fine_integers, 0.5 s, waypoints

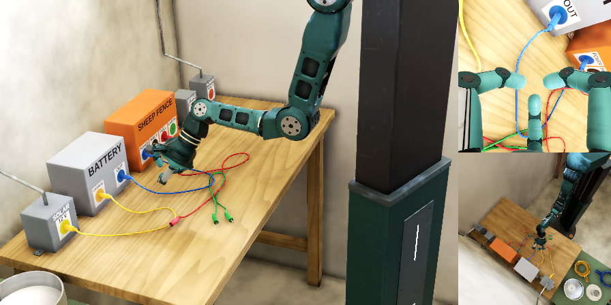R 520 207 87, 65 12 -75, 51 -81 31, 26, tips 0 -21 137, 18 11 136, -18 11 137. Base. Camera -778 1031 983, 67 -56 -49, -66 -75 -6
51997,20669,8729,26873,9336,10518,2593,0,-2130,13665,1849,1068,13639,-1831,1057,13666,0,0,0

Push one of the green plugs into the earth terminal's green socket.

48759,20307,7484,24055,17735,10951,2670,0,-2145,13670,1899,1107,13664,-1882,1098,13672,-18,0,-5
